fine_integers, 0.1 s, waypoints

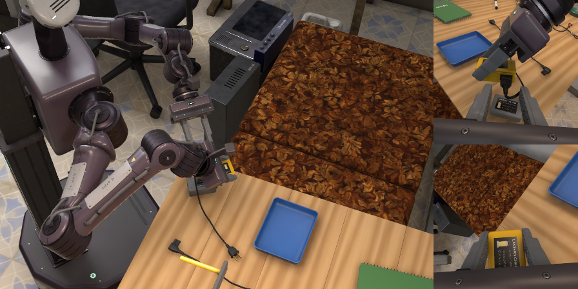R 304 -441 113, 64 10 -76, -18 -94 -28, 45. L 275 -356 144, -18 -84 -52, -98 18 4, 39. Camera -206 -1194 1386, 33 52 -79, 84 -54 0
30421,-44105,11260,-27445,3949,-9713,4458,27540,-35647,14391,14339,-16877,7609,3859

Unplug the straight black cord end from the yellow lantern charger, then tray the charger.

30296,-44174,11313,-27425,3901,-9701,3468,27172,-36985,13180,14359,-16778,7687,2959
